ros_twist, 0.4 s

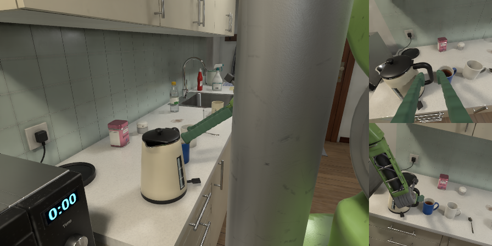R 573 396 166, 1 80 -60, 100 0 2, 44. Camera -128 145 469, 88 34 -33, 36 -93 -2

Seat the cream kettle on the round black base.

twist: {linear: {x: -0.001, y: 0.028, z: -0.021}, angular: {x: 0.00, y: 0.00, z: 0.00}}
gripper: {position: 0.044}
